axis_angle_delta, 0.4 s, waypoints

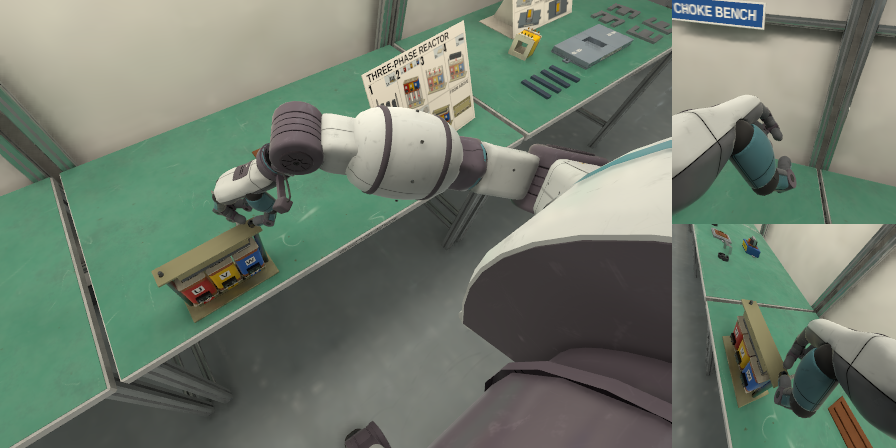R 538 -117 938, 0 0 -100, 72 70 0, 5, tips 24 40 134, 27 75 136, 9 56 86. L 758 480 1144, 52 -52 -67, -84 -44 -32, 18, tips 24 -31 134, 25 -86 135, 8 -54 93. Base. Camera 127 -41 1500, 45 -32 -83, -58 -82 0

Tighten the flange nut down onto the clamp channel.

right position: 0.1 0.0 -0.1; rotation: -0.14 -0.04 -0.99 0.4; gripper: 0.0; thumb: -1.2 0.8 -0.1; index: 1.1 -0.7 0.0; middle: 0.0 0.0 0.0
left position: 0.0 -0.1 -0.1; rotation: 0.18 0.52 -0.83 0.6; gripper: 1.9; thumb: 0.0 0.1 0.0; index: 0.0 0.0 0.0; middle: 0.0 0.0 0.0
base: 0.0 0.0 0.0
